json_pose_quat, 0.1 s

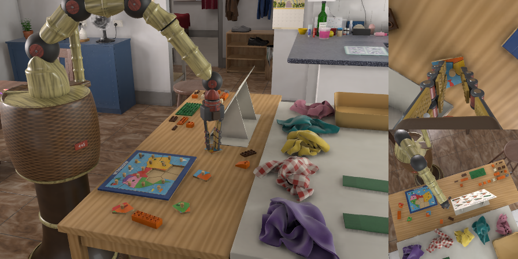R 569 402 32, -1 -1 -100, -49 -87 1, 25. Base. Camera 1470 -808 725, -59 71 -38, 78 63 -3
{"arm": {"position": [0.569, 0.402, 0.032], "rotation": [0.004, 0.967, -0.254, -0.003], "gripper": 0.025}, "base": [0.000, 0.000, 0.000]}

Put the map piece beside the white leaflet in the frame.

{"arm": {"position": [0.569, 0.403, 0.029], "rotation": [0.003, 0.967, -0.254, -0.001], "gripper": 0.000}}
